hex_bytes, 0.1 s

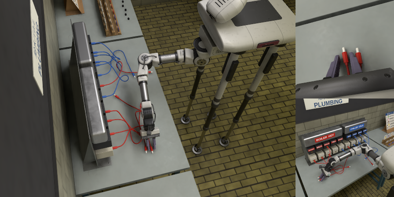R 67 1623 765, 13 77 -63, -97 -2 -23, 26. Base. Camera 1640, 2 82 57, 100 -3 0

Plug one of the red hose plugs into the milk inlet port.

800800800800800800FBB800800800
